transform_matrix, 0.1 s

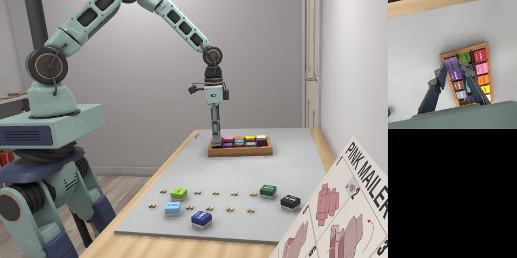R 473 275 83, -1 1 -100, -11 99 1, 33. Base. Camera 703 -858 401, -26 94 -24, 97 25 -8
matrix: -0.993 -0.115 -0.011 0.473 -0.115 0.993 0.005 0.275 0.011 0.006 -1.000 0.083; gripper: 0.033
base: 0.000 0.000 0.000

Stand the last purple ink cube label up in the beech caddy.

matrix: -0.993 -0.115 -0.013 0.473 -0.115 0.993 0.002 0.274 0.013 0.004 -1.000 0.073; gripper: 0.025
